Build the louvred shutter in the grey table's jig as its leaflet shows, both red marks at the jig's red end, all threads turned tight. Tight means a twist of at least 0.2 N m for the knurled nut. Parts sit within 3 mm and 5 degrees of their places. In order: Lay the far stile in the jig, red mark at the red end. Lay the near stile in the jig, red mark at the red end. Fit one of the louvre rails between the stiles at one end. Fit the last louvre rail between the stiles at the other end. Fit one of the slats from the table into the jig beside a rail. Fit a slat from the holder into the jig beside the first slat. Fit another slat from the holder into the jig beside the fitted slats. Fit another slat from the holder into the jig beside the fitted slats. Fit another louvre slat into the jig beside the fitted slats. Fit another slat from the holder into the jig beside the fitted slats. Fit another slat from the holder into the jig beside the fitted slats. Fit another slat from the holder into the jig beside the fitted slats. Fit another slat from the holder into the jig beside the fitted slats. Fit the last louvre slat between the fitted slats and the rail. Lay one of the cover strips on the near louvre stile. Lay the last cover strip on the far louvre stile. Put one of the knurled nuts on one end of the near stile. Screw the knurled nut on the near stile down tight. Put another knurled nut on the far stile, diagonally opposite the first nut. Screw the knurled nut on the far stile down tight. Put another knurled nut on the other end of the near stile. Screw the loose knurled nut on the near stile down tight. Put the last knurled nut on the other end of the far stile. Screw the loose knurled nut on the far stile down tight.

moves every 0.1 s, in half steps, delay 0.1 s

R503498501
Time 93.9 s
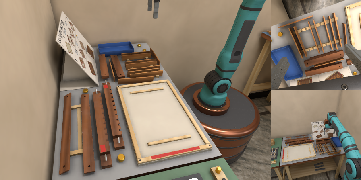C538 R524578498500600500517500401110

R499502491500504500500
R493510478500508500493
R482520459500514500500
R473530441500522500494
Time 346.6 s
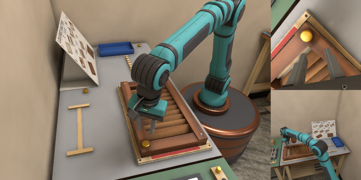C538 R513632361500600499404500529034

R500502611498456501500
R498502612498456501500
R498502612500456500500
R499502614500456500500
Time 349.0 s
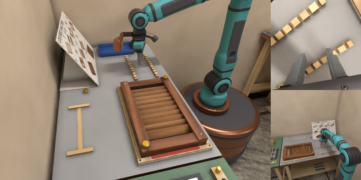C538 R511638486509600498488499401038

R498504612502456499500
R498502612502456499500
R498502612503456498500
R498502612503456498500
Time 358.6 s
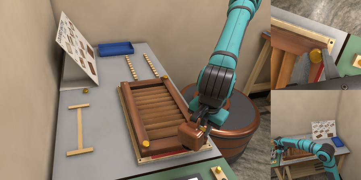C538 R564637363510599510572500431025

R501506502
R501504502
R501502502498504501500
R501502502498528501500
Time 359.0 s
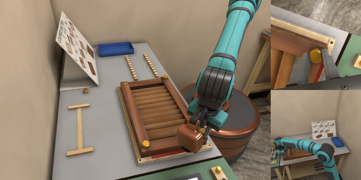C538 R564639363510599510572500431025

R501498502500554500500
R501498502500570500500
R499498503500572500500
R499498503500574500500
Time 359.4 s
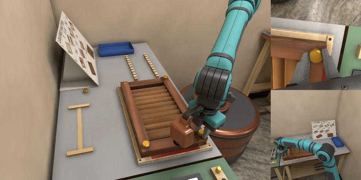C538 R564639362512599507550500414025

R499498503500574500500
R501498504500574500500
R501498504501570502500
R501498504501546502500
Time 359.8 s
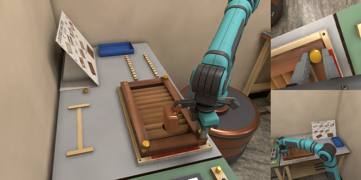C538 R564639363514599500504500400025

R501498504501522502500
hold
R501498504500500500500
hold
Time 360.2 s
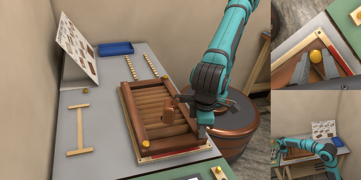C538 R564639363514599497482500402025

hold
R499498503501498502510
R499498503501498502507
R501498502501490502500
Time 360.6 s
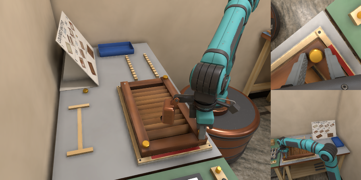C538 R563639363514599498483500401034

R504498502499452503500
R503498501498410508500
R503496501497382509500
R503496501497374509500
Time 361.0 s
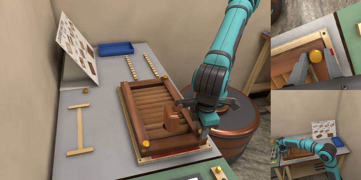C538 R563640363510599502520500402032

R504496502494372509500
R504498502493372507500
R502496503490374507500
R501496504491376504500
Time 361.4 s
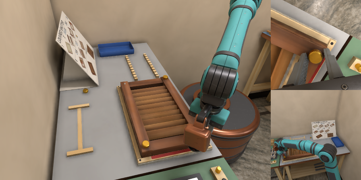C538 R564640362502600504586500449032

R502496503494376502500
R501498502497376499500
R501498502499374498500
R501498502499372498500
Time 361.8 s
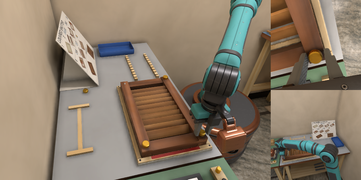C538 R564640363500600501596500528032

R501496502500372500500
R501496502500372500500
R501496502500374500500
R501498502500374500500
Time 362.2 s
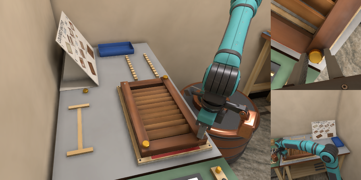C538 R564639363500600500543500590032

R501498502500372500500
R501498502500372500500
R501496502502372499500
R501496502500378500468
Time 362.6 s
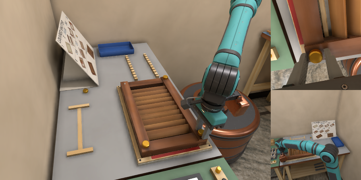C538 R564640363500600500462500593032

R501498502500414500500
hold
R502498503501490502500
R502498503501504502500
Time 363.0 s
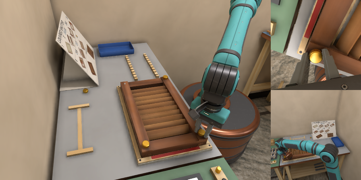C538 R564639363500600500423500564025

R502498503500542500500
R502498503500586500500
R502498503500616500500
R502498503500624500500
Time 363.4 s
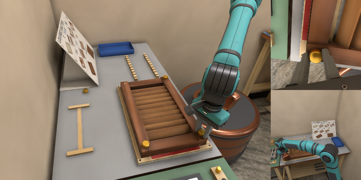C538 R564639363500600500449500586025

R502498503500626500500
R502498503500626500500
R502498503500626500500
R502498503500626500500
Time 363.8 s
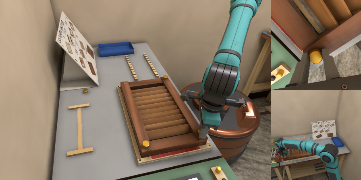C538 R564639362500600500527500596025

R502498503500626500500
R502498503500626500500
R502498503500626500500
R502498503500626500500
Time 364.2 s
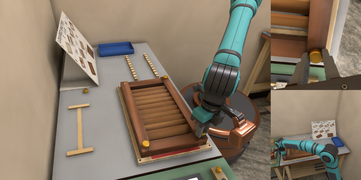C538 R564640362500600500589500546025

R502498503500626500500
R502498503500628500500
R502498503500628500500
R502498503500626500500
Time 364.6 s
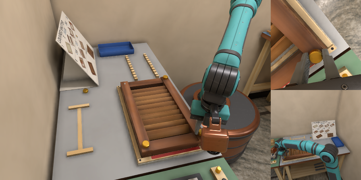C538 R564640362500600500594500466025

R502498503500626500500
R502498503500626500500
R502498503500626500500
R502498503500626500500
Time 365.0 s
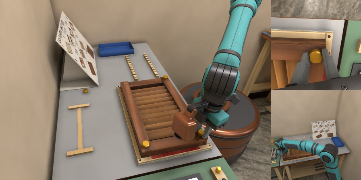C538 R564640363500600500540500408025

R502498503500626500500
R502498503500628500500
R502498503500628500500
R502498503500626500500
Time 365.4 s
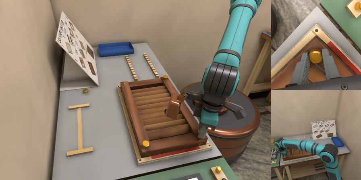C538 R564640363500600500460500408025

R502498503500626500500
R502498503500626500500
R502498503500626500500
R502498503500626500500
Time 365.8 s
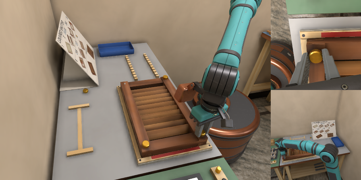C538 R564640363500600500406500466025

R502498503500610500500
R502498503500568500500
hold
hold
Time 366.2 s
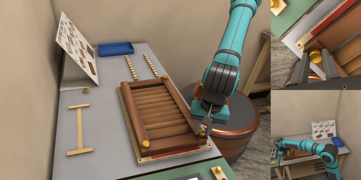C538 R564640363500600500403500524025

hold
R502498503500502500510
R502498503500502500507
hold
hold
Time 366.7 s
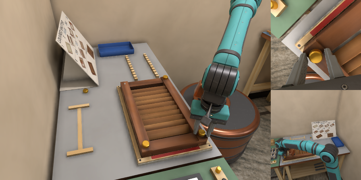C538 R564640363500600500403500525032

R501496502500498500500
R501496502500464500500
R501498502500420500500
R501498502500388500500
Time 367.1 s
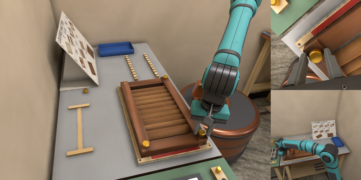C538 R564640363500600500401500512032

R501498502500376500500
R501496502498374501500
R501496502498376501500
R501496502499376503500
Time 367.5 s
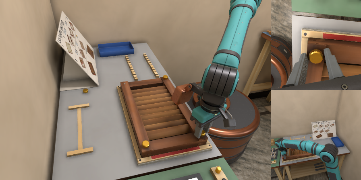C538 R564640363501600500422501437032

R501498502499376503500
R504498502500376500500
R502496503500376500500
R501496502500376500500
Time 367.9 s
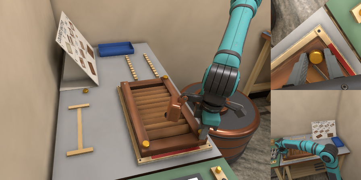C538 R564640363500600500492500400032

R501496502498376501500
R501498502499376498500
R502496503499376498500
R501496502500376500500
